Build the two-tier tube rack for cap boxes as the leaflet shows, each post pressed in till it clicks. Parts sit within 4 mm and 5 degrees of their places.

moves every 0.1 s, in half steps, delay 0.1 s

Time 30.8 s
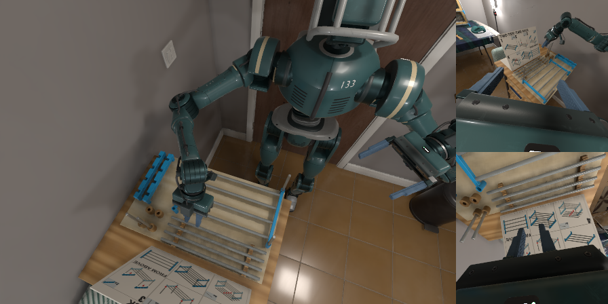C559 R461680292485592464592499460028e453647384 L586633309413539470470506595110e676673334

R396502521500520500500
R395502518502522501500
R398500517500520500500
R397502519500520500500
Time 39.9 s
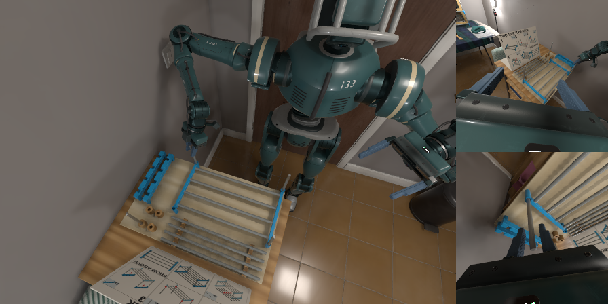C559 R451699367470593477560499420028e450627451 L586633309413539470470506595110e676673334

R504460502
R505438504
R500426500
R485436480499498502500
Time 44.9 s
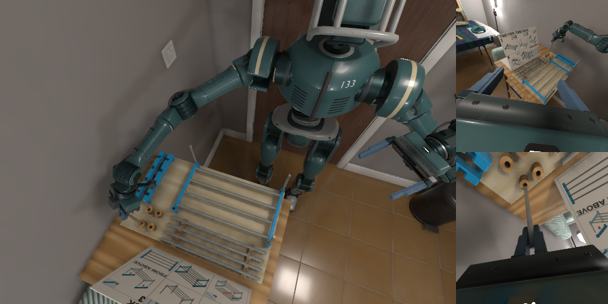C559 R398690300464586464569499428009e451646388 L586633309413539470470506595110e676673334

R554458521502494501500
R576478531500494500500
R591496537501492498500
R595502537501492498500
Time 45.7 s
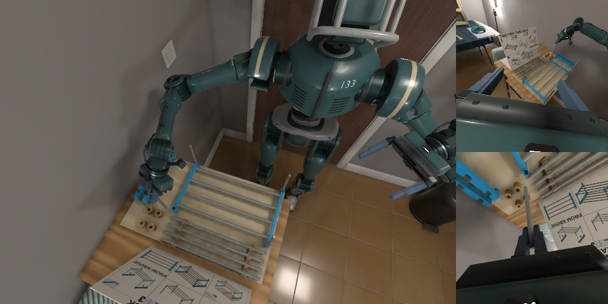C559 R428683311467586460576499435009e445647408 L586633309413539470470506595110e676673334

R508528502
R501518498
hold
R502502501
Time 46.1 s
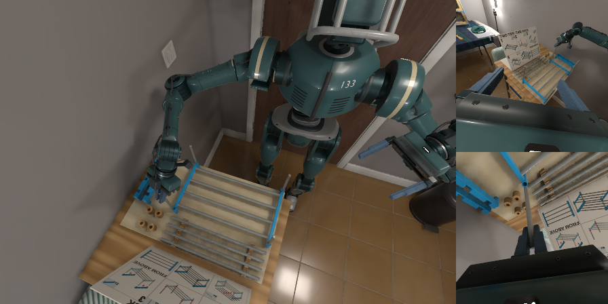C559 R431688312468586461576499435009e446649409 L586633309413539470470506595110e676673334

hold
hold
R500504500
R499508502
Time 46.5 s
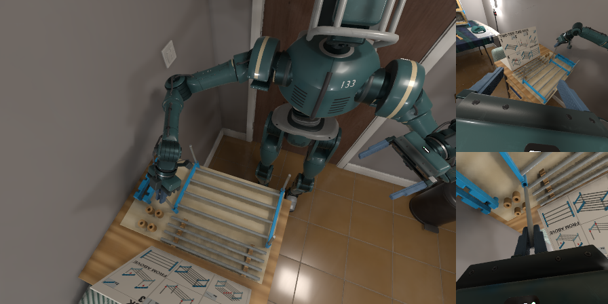C559 R431688313468586461576499435009e446649410 L586633309413539470470506595110e676673334

R501512503
R502512501
R500510500
R500510500
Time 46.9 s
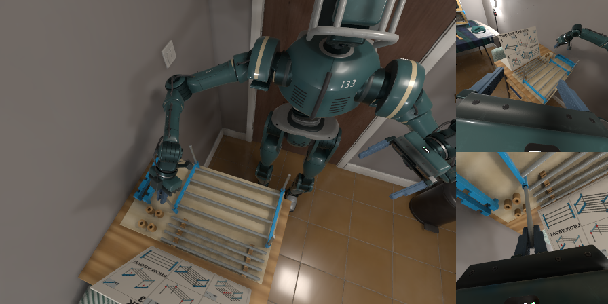C559 R431690313468586460576499435009e446649410 L586633309413539470470506595110e676673334

R500512500
R500512500
R500512500
R500510500
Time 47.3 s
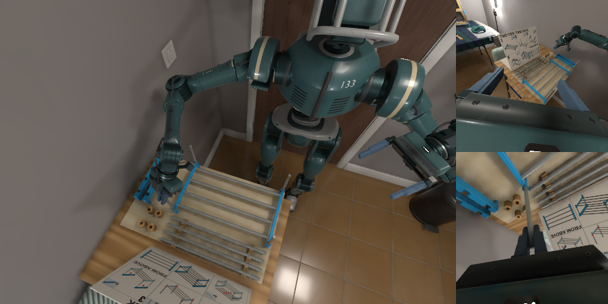C559 R431693313467586461576499435009e446650410 L586633309413539470470506595110e676673334

R500510500
R500512500
R500512500
R500510500
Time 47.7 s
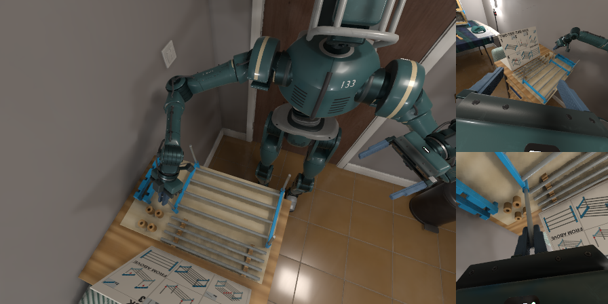C559 R431695313468586461576499435009e446651410 L586633309413539470470506595110e676673334

R500510500
R500512500
R501512498
R500516500e499498502
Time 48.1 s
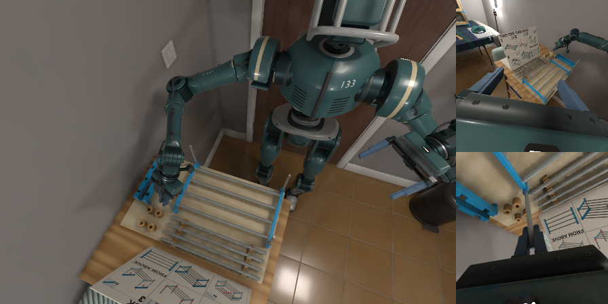C559 R431697313468586460576499435009e446652410 L586633309413539470470506595110e676673334

R500520500
R500526500
R500530500
R498502499
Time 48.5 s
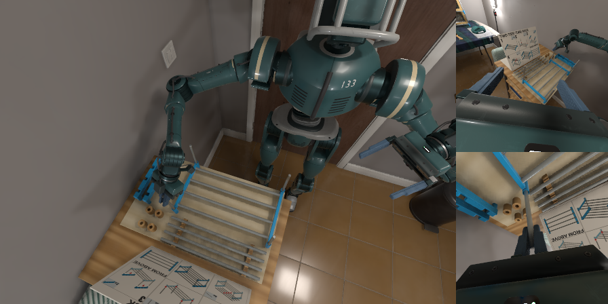C559 R431697313467586460576499435009e446651410 L586633309413539470470506595110e676673334

hold
hold
hold
R500502500
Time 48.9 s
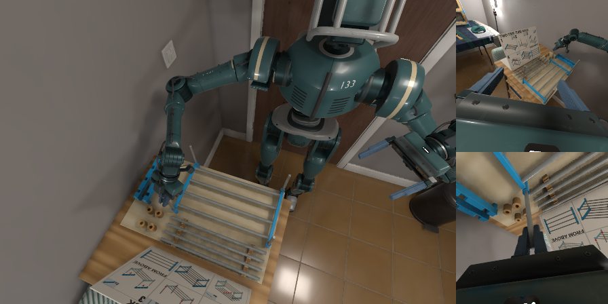C559 R431697313467586461576499435009e446651410 L586633309413539470470506595110e676673334

hold
R500502500500500500519
hold
R500502500
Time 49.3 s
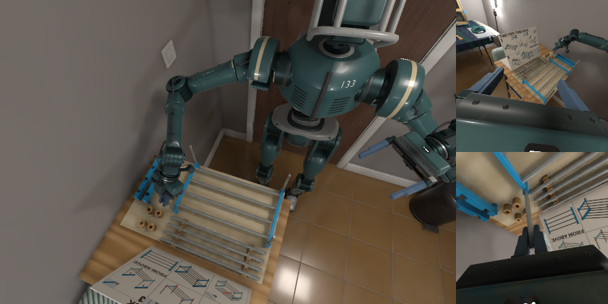C559 R431698313467586460576499435014e446651410 L586633309413539470470506595110e676673334

hold
hold
hold
R500494500
R502476501
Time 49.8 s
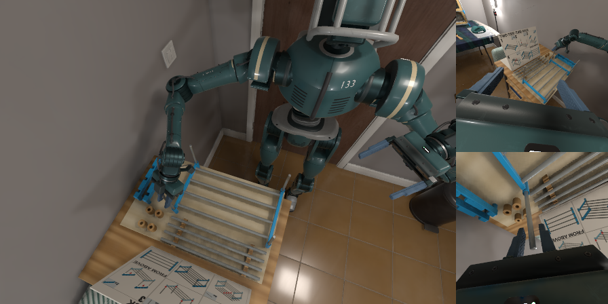C559 R431698313467586460576499435028e446651410 L586633309413539470470506595110e676673334

R503454503
R504430506
R501418516503498499504
R485436546503490497500
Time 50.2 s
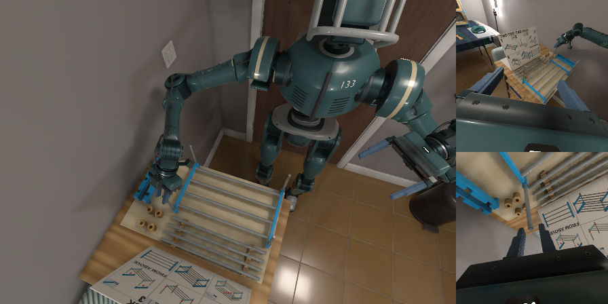C559 R432683315468586461577499436030e445647411 L586633309413539470470506595110e676673334

R472468575505482498500
R461488594505478498500
R459496600506476496500
R460500602508476497500
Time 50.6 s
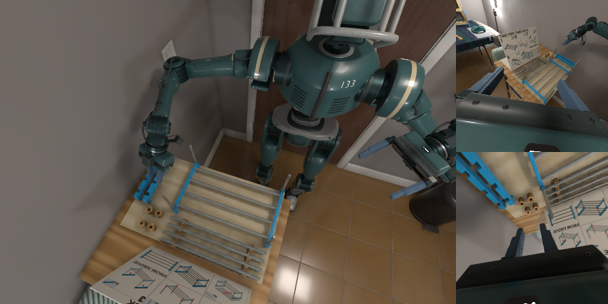C559 R424679334476588460586500448032e444638431 L586633309413539470470506595110e676673334

R460506601508476497500
R462524593506478496500
R463550580506482496500
R474580552503490497500
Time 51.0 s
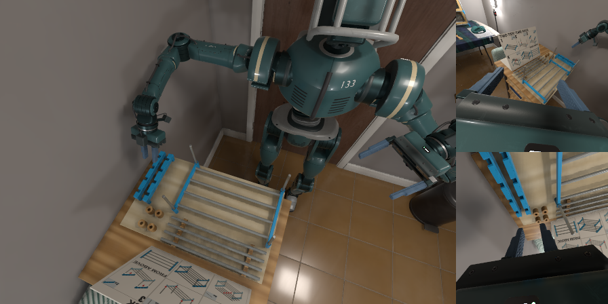C559 R417682352483590460592501462032e447630445 L586633309413539470470506595110e676673334

R483600523
R490608508501500498500
R491604505
R494588504
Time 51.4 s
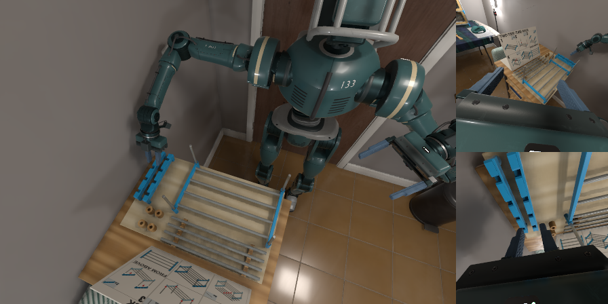C559 R413704357486591461593499464032e448630446 L586633309413539470470506595110e676673334

R497566503
R499546502
R500534500
R501516498
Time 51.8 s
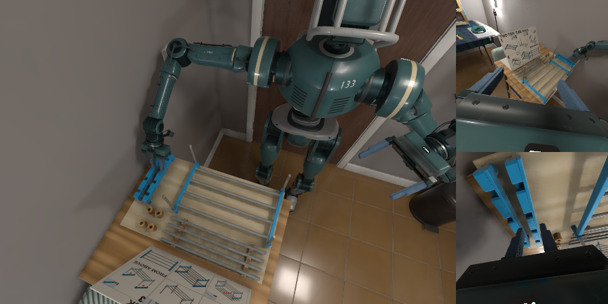C559 R412718358486591461593500464032e447634442 L586633309413539470470506595110e676673334

hold
hold
hold
R495518491
R493534481498498499500
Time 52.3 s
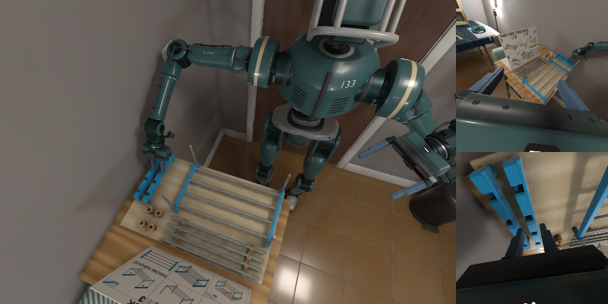C559 R412720358485591461593500464032e446636441 L586633309413539470470506595110e676673334

R494540480
R494536484
R495530487
R495526487
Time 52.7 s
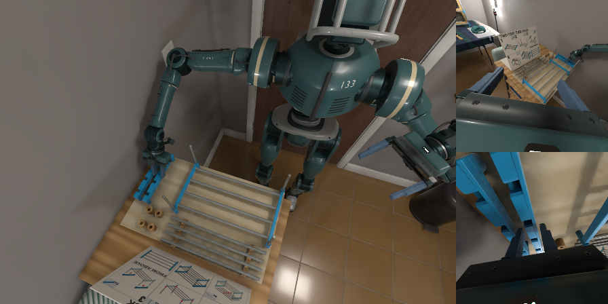C559 R411727354486591460594499465032e446641437 L586633309413539470470506595110e676673334

R496526489
R495522491
R498512495
R499504497
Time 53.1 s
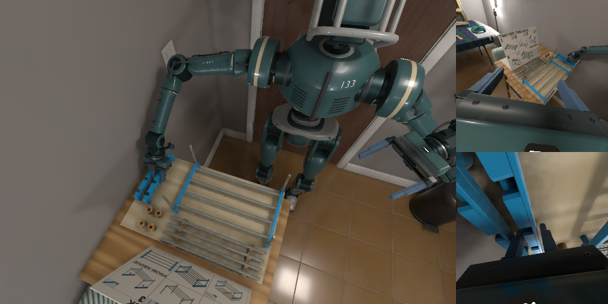C559 R410733351486591460594499465032e445646433 L586633309413539470470506595110e676673334

hold
R500500500500500500468
hold
hold
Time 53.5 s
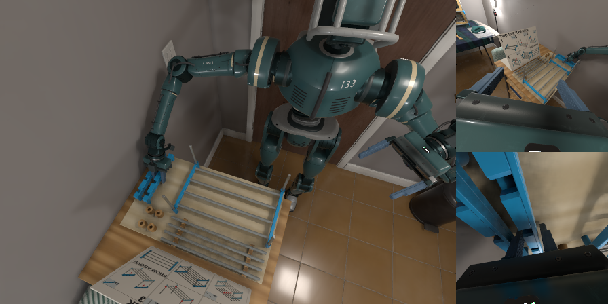C559 R410733351486591460594499465024e445646433 L586633309413539470470506595110e676673334

hold
R500496500
R500480500
R500462500
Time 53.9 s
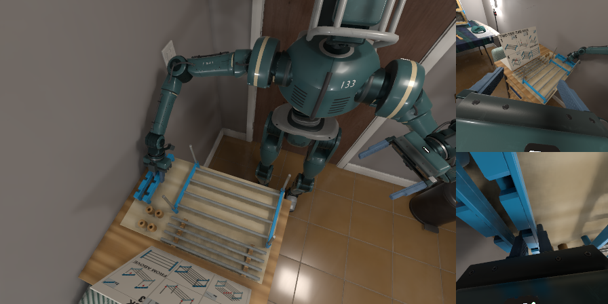C559 R410733351486591460594499465021e445646433 L586633309413539470470506595110e676673334

R500442500
R501426498
R505414498
R512408499
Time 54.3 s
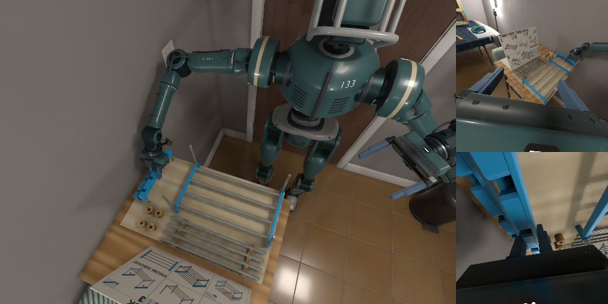C559 R410719351486591460594499465021e446639438 L586633309413539470470506595110e676673334

R514402498
R516396494
R518396495
R524400496
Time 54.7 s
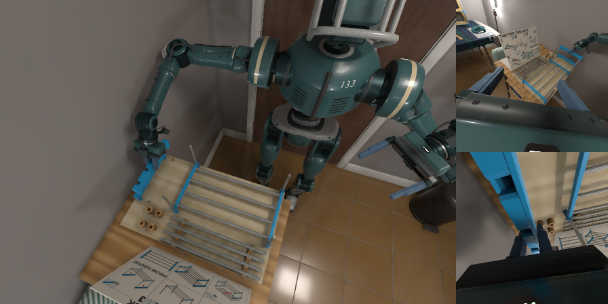C559 R413699350486591460594499465021e446634442 L586633309413539470470506595110e676673334

R542410491
R562424484
R582452480
R593478479
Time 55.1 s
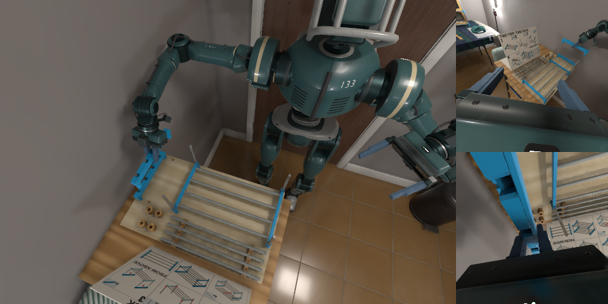C559 R424678348486591460594499465021e447631444 L586633309413539470470506595110e676673334

R600494478
R603502477501500498500
R603504477
R606504476e488524450
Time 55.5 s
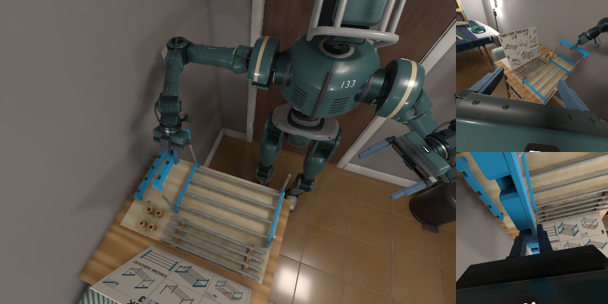C559 R444676344486591460594499465021e446633441 L586633309413539470470506595110e676673334

R601504476e490520440
R601502476
R603504477502500501500
R603504477
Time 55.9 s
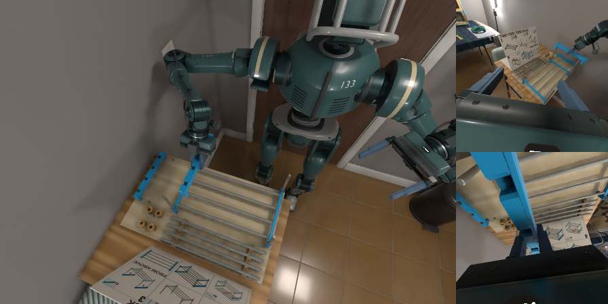C559 R470677338486591461594499465021e444640423 L586633309413539470470506595110e676673334

R601502476
R603502477
R603502477
R603504477500498500500
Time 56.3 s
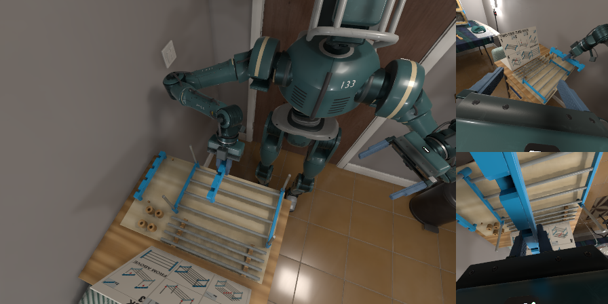C559 R490677333486591461594499465021e445646406 L586633309413539470470506595110e676673334

R599502477e544514395
R593502479e542490405
R576502482e534474425
R560500488e531472442
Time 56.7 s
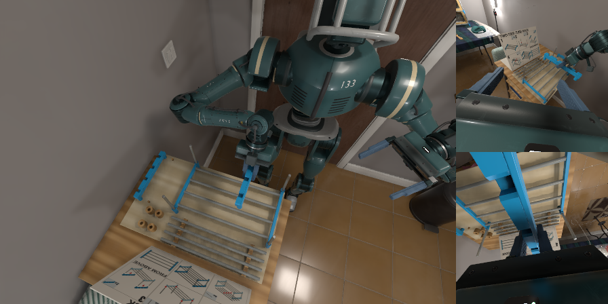C559 R512678328486591461594500465021e455648382 L586633309413539470470506595110e676673334

R553500489e530470450
R549500489e529472456
R540500490e527470464
R532500493e519468473
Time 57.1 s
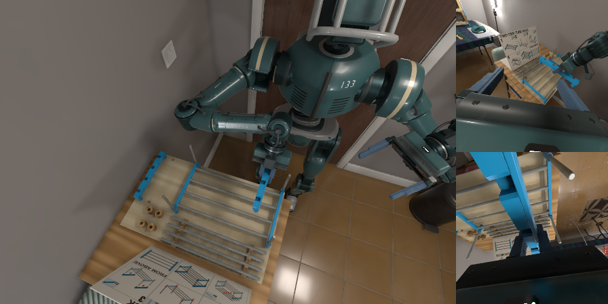C559 R525678326486591461594500465021e462642370 L586633309413539470470506595110e676673334

R517498497e510482487
Re501494498
hold
hold
